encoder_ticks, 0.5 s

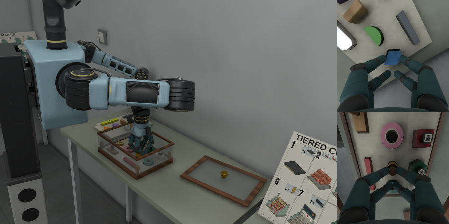R joints 88 26 -115 117 -104 69 -100, 336 -50 54, 0 0 -100, 97 26 0, 11, tips 18 -13 131, 19 14 131, -19 7 128, -19 -8 129. L joints 76 55 -98 86 -97 70 100, 500 311 37, 0 0 -100, 39 92 0, 22, tips 19 19 130, 19 -20 130, -19 -11 128, -19 10 128. Torso joints 746. Base. Camera -111 -1037 704, 46 80 -40, 88 -48 4
3050,2341,743,3382,863,2828,909,11,18,-13,131,19,14,131,-19,7,128,-19,-8,129,2913,2670,931,3029,942,2845,3191,22,19,19,130,19,-20,130,-19,-11,128,-19,10,128,746,0,0,2048

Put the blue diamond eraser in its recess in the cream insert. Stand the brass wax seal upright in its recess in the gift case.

3037,2337,734,3372,848,2818,909,9,18,-12,131,19,15,131,-19,8,128,-19,-6,128,2899,2664,928,3017,937,2830,3191,7,19,14,129,19,-9,127,-19,-10,127,-19,9,127,746,0,0,2048
